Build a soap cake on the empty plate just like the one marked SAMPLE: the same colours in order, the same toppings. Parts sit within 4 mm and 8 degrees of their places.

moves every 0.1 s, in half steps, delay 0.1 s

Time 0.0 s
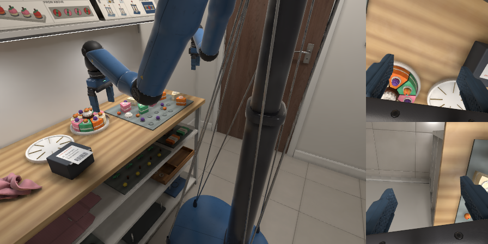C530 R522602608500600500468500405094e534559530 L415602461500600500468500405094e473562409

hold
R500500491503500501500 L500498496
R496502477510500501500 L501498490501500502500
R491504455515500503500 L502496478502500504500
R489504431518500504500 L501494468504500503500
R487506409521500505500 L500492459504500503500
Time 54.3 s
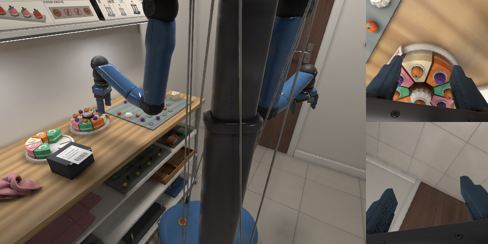C530 R659628503528593523404529499094e582595442 L403623498491599505489504401071e470594453

L575506605503516496500
L575508605500514496500
L575510605500514496500
L575510605500514496500
L575512605500516496500
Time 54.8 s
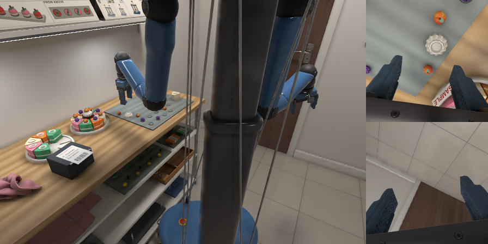C530 R659628503528593523404529499094e582595442 L424625527494600506475505403071e471593462

L574512606498516496500
L575512605497514495500
L576512606498514496500
L576512606496514497500
L574512603496514497500
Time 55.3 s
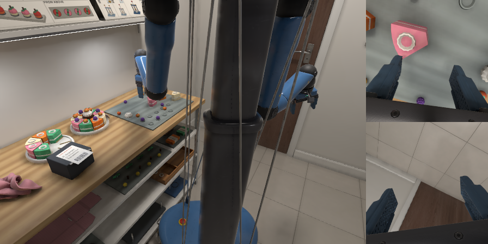C530 R659628503528593523404529499094e582595442 L445628555498600504462503407071e471588479

L566510592499514498500
L557510579499512498500
L542508557499508498500
L526504536499504498500
L512502518500502500500
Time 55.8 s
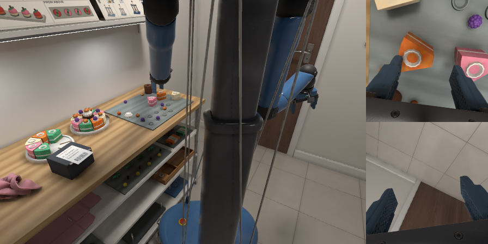C530 R659628503528593523404529499094e582595442 L461631578500600500452500412071e474577499

hold
hold
hold
L501514502
L500528504
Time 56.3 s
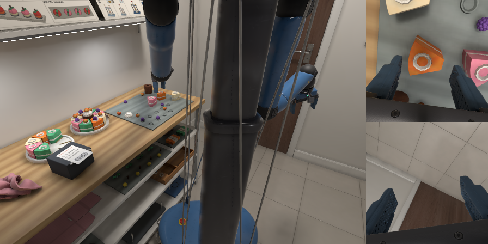C530 R659628503528593523404529499094e582595442 L463631580500600500451500413071e475575501

L501534502
L500534500500500500475
L500526500
L500512500
L500504500
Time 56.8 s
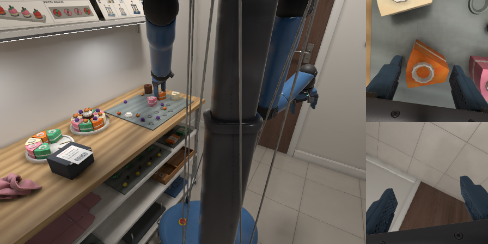C530 R659628503528593523404529499094e582595442 L463640581500600500451500413071e475575502

hold
hold
hold
hold
L500472500
L498446496
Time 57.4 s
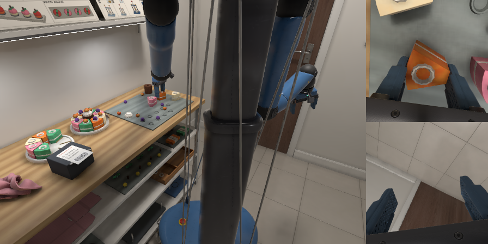C530 R659628503528593523404529499094e582595442 L463640581500600500451500413054e475575502

L492430486504504500490
L482428471510510501500
L468436449511516503500
L455450431509520504500
L444462414507526505500
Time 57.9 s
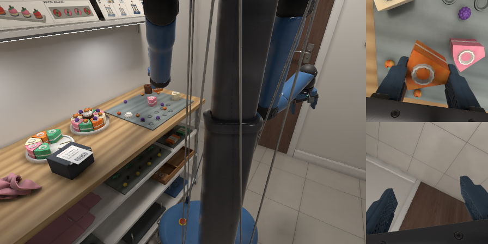C530 R659628503528593523404529499094e582595442 L458622573498600508444506418054e474581493

L434472404507530508500
L431478399506532511500
L430482397506532511500
L430486397504532511500
L433490398501532515500
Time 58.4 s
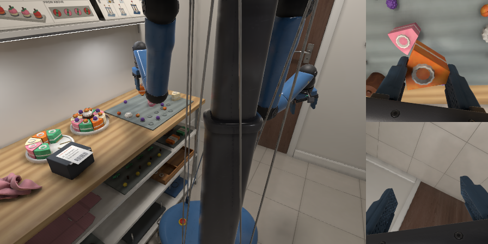C530 R659628503528593523404529499094e582595442 L440615546494599516422506438054e472591472

L433494398500532516500
L432496400497532515500
L432496400494532515500
L432498400493532515500
L431500399491530516500
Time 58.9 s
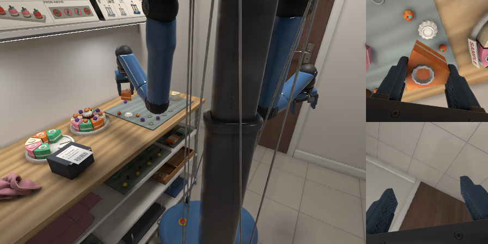C530 R659628503528593523404529499094e582595442 L422613518486597518407493464054e474595455

L431500399490530515500
L430500401486530512500
L430502401483530511500
L430504401484532509500
L430504401483532507500
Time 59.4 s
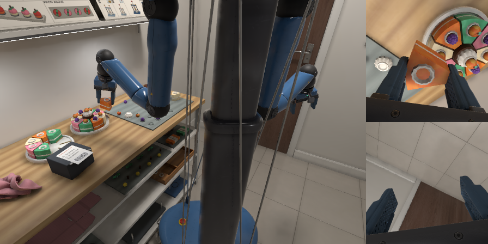C530 R659628503528593523404529499094e582595442 L403613491479597513402480494054e475595449

L430504401482530505500
L428506401483530502500
L428510401483532498500
L428512401484532495500
L428514401486532492500
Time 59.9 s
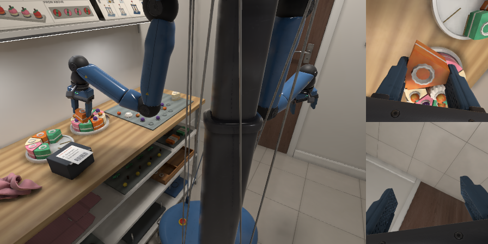C530 R659628503528593523404529499094e582595442 L384615465481598505406481527054e466594448

L427516403488532486500
L433522411490528485500
L443528424494524485500
L459528445497518486500
L474524464498512488500
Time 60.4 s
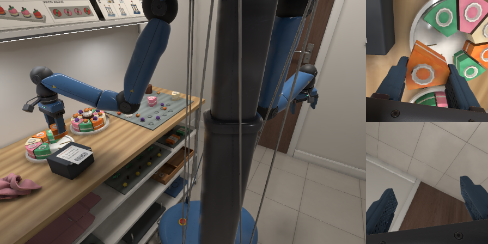C530 R659628503528593523404529499094e582595442 L366621441495600501414496552054e447588443

L486514483
hold
L499498498500500500500
hold
hold
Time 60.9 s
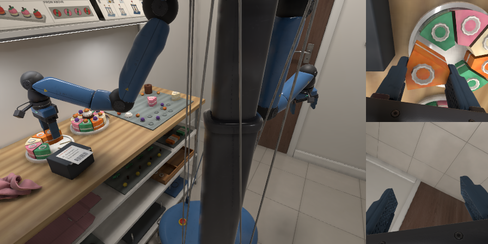C530 R659628503528593523404529499094e582595442 L364624438500600500416500555054e441586442

L502514499
L502530499
L502544499
L500552500
L502548499
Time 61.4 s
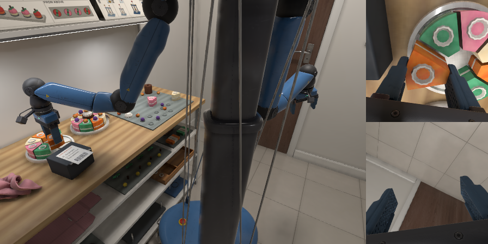C530 R659628503528593523404529499094e582595442 L364632438500600500416500555054e442586442

L500538500
L500524500
L498512501500500500510
L498504501500500500508
hold
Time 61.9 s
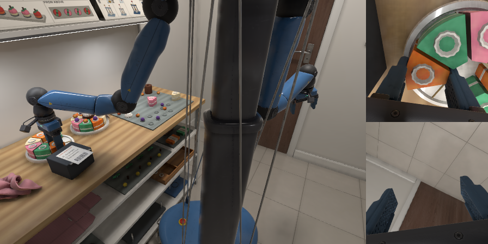C530 R659628503528593523404529499094e582595442 L364639438500600500416500555054e443587442

hold
hold
hold
hold
hold
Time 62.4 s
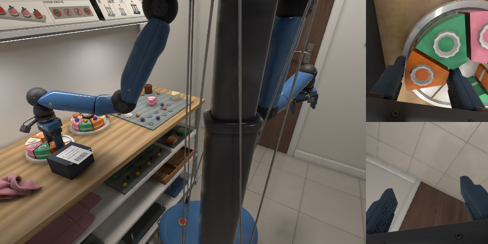C530 R659628503528593523404529499094e582595442 L364639438500600500416500555062e443587442

hold
L500468500
L502440504
L509440513500496504500
L519454526501490506509
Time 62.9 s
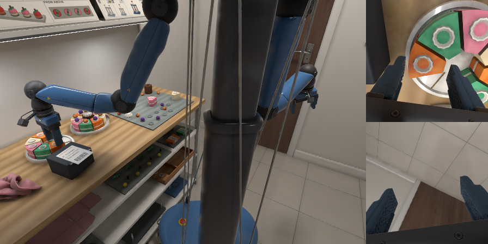C530 R659628503528593523404529499094e582595442 L364631439499600500416499554062e443587442

L532466546501486506500
L543474566501480506500
L557484583503474505500
L565488594505470504500
L570492599506470503500
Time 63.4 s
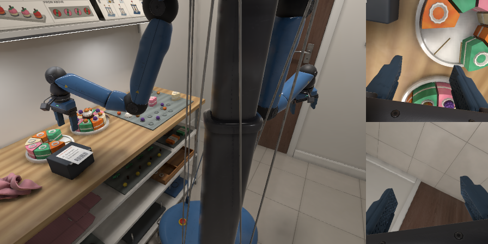C530 R659628503528593523404529499094e582595442 L376623456493600501408493538071e453591446

L570494599506470503500
L572498598508470502500
L573500597510470501500
L573500597511468499500
L575502596510468497500
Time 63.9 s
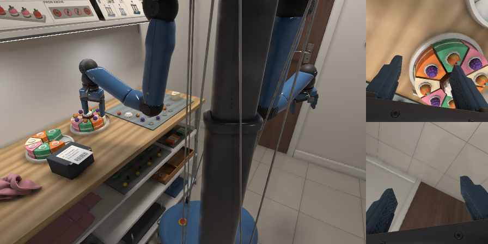C530 R659628503528593523404529499094e582595442 L395622483488599504401488509071e468595450

L577504595508470493500
L577504595508470493500
L576506593505470493500
L578506592505470493500
L580506593504470491500
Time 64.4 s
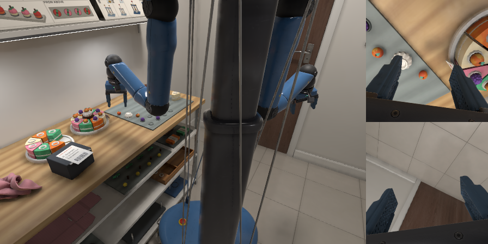C530 R659628503528593523404529499094e582595442 L417623509491599507403493479071e474595452

L582508592504470491500
L581508590502470492500
L583508589502470492500
L585510588500468491500
L584510587498468492500
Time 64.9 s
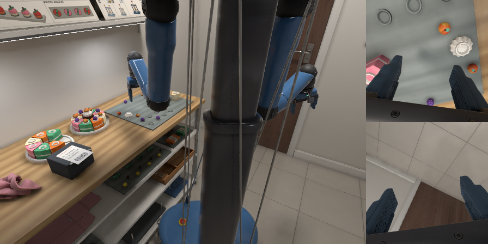C530 R659628503528593523404529499094e582595442 L439625533496600507413500451071e475594460

L585510588499470494500
L586510587500470496500
L587510585499470494500
L589510584497468495500
L591510583498468496500
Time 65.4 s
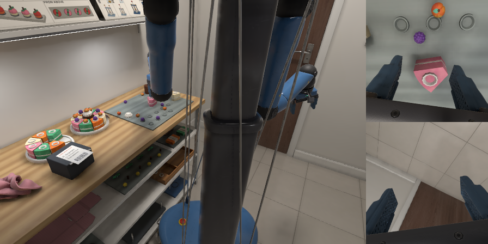C530 R659628503528593523404529499094e582595442 L463628556499600504431502428071e477590476

L590508581499470498500
L580508572497474499500
L569506560497478499500
L549506544499482498500
L531504528499488498500
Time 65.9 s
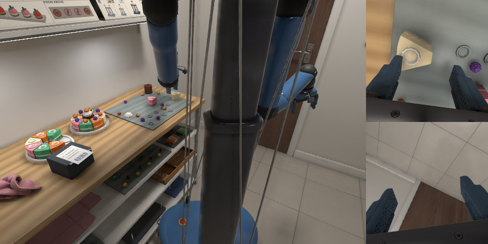C530 R659628503528593523404529499094e582595442 L485631575499600500451500413071e483581494

L514502513
hold
L500500500
hold
L500502500
L498514501
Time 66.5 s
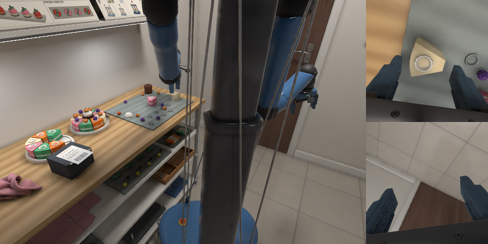C530 R659628503528593523404529499094e582595442 L488631578500600500454500411071e485578498

L497526499
L497532499
L498534501502498499475
L500524500
L500512500500500500500
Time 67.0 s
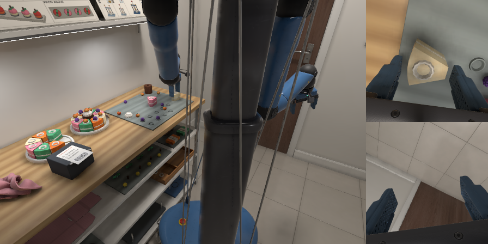C530 R659628503528593523404529499094e582595442 L487638578500600500455500411071e485578498

L500504500
hold
hold
hold
hold
L500486500
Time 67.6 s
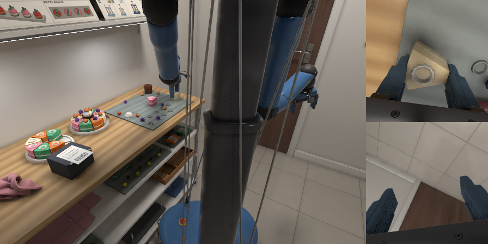C530 R659628503528593523404529499094e582595442 L487640578500600500455500411054e485578498

L498470496
L489454488504502500500
L478448473509504500500
L462446455512508500500
L444450439510512501500
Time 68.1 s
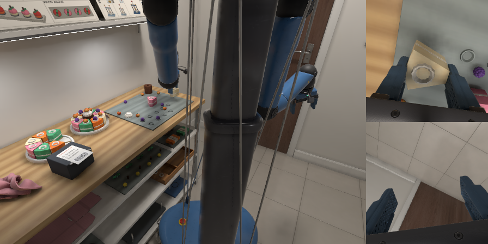C530 R659628503528593523404529499094e582595442 L484630574500600505453505412054e484581493

L428458423506516503500
L420464412507518505500
L416472409508516507500
L416478409507516508500
L416482409505518509500
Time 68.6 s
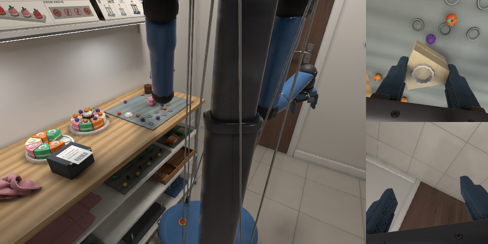C530 R659628503528593523404529499094e582595442 L463619552498599514440510421054e478591473

L416484409504518511500
L416488409502516512500
L416490409501516511500
L416492409500518512500
L416494409496518514500
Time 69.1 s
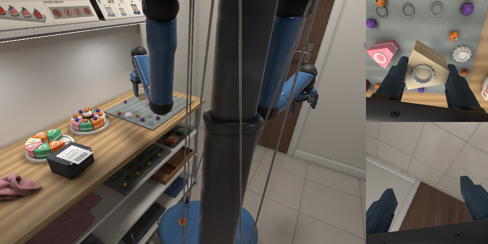C530 R659628503528593523404529499094e582595442 L441616526492598519427507432054e478595454

L416494409494516515500
L415494412494516515500
L415496412493516513500
L414498410491516512500
L414498410488516511500
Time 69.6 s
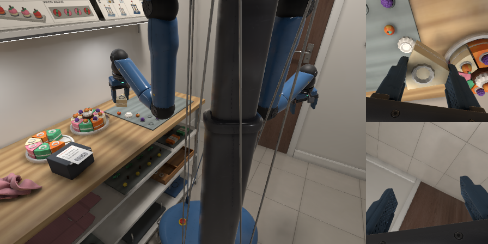C530 R659628503528593523404529499094e582595442 L418614502483597517417495445054e480596446

L414498413487516509500
L414502413486516508500
L413502411487516505500
L413504411487516500500
L411508412485516497500
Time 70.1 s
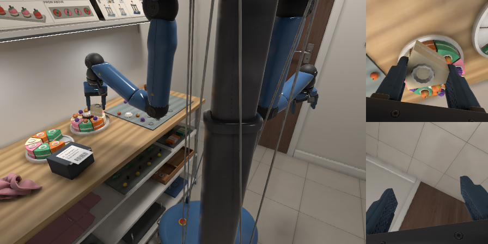C530 R659628503528593523404529499094e582595442 L395614478480597509410485460054e474595448

L410512410487516493500
L411516412489516488500
L418522421490516485500
L430526434493514483500
L448526451496510484500
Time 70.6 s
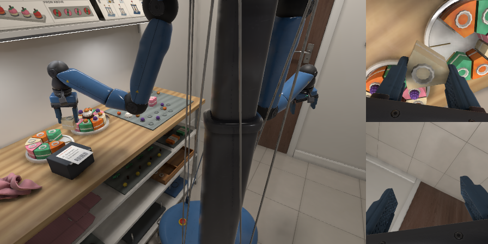C530 R659628503528593523404529499094e582595442 L372619455491600502403492476054e453591447

L467524468497506486500
L482514485498502492500
hold
hold
hold
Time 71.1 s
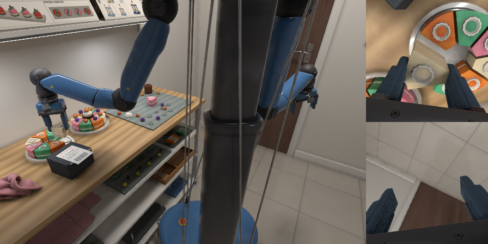C530 R659628503528593523404529499094e582595442 L366624449500600500402500479054e443586446

L499512498
L499528498
L499544498
L500552500
L502548499
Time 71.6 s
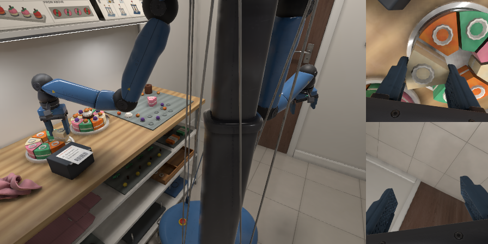C530 R659628503528593523404529499094e582595442 L365631449500600500402500479054e444587446

L502536499
L500522500
L498512501500500500510
L497506499500500500508
hold
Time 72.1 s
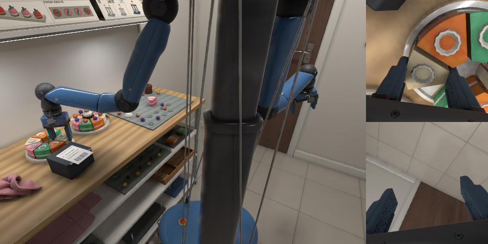C530 R659628503528593523404529499094e582595442 L365639449500600500402500479054e445588445

hold
L500500500
hold
hold
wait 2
L500470500
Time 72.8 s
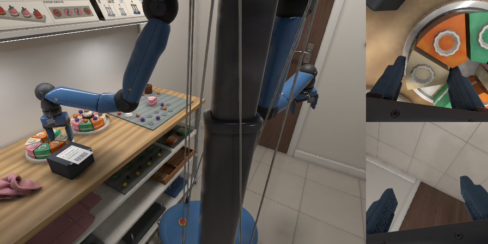C530 R659628503528593523404529499094e582595442 L365639449500600500402500479062e445588445

L501442502
L508434511501496506500
L521440525501492511509
L538452545501484511500
L553466564503476510500
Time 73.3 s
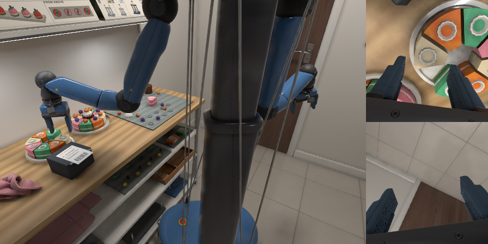C530 R659628503528593523404529499094e582595442 L367626452495600501403496476062e447588446

L566478583506472506500
L574486594507468505500
L579494598509466504500
L579498598510466501500
L579502598511466499500
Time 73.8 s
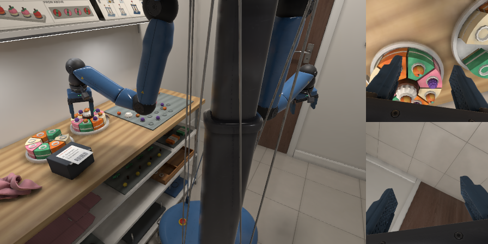C530 R659628503528593523404529499094e582595442 L385619474487599503414491451071e463593450

L579506598511466496500
L579508598510466492500
L579510598509466491500
L579512598506466490500
L579514598503466489500
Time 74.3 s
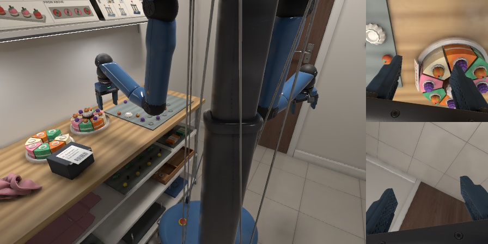C530 R659628503528593523404529499094e582595442 L407621501489599507434498425071e472595453

L580516600503466489500
L580518600501464490500
L579518598500464491500
L579518598500466491500
L580518600498466492500
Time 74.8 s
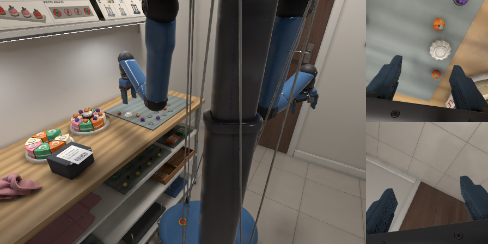C530 R659628503528593523404529499094e582595442 L429625528495600505462503407071e472593461

L577518599496466493500
L568518588497470495500
L558516573497474495500
L543514554498480496500
L528510535499488498500
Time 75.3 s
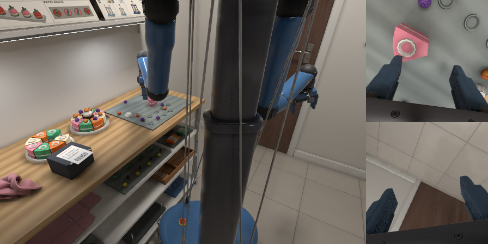C530 R659628503528593523404529499094e582595442 L448630553499600501491501400071e472589478

L513506516499494498500
L505502504
hold
hold
L500514500
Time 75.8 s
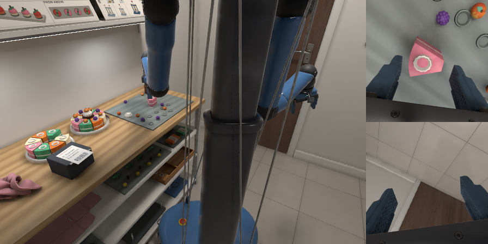C530 R659628503528593523404529499094e582595442 L452631557500600500497500400071e473587482

L501528502
L501534502
L501534502501500502475
L500524500
L500512500
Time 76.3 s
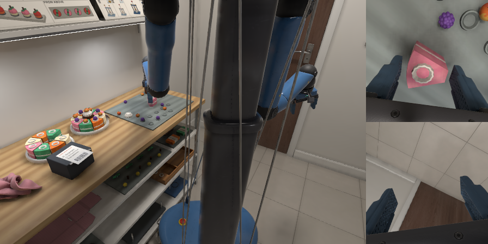C530 R659628503528593523404529499094e582595442 L452639558500600500497500400071e473587481

L500504500
hold
hold
hold
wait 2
L500488500
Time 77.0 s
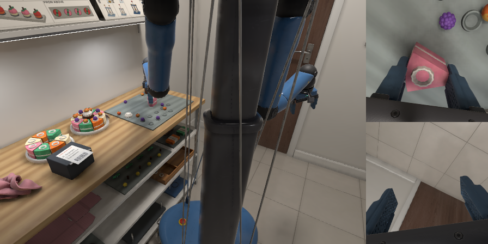C530 R659628503528593523404529499094e582595442 L452640558500600500497500400054e473588481

L498476496
L491464487505502502500
L478458473511504503490
L463454454512506505500
L449452436510508506500
